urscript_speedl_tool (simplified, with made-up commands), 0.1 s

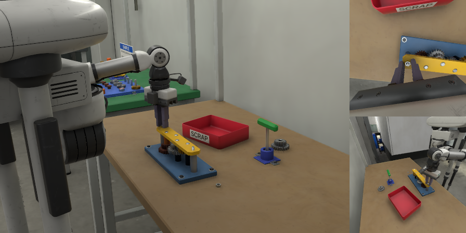R -63 423 1286, 0 100 0, 70 0 -71, 19. Base. Camera 1340, -2 30 95, 100 5 0

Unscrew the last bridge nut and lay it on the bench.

speedl(in_tool([0.000, 0.000, 0.000, -0.01, 0.00, 0.05]), a=5)
rq_move(232)
set_base([0.000, 0.000, 0.00])
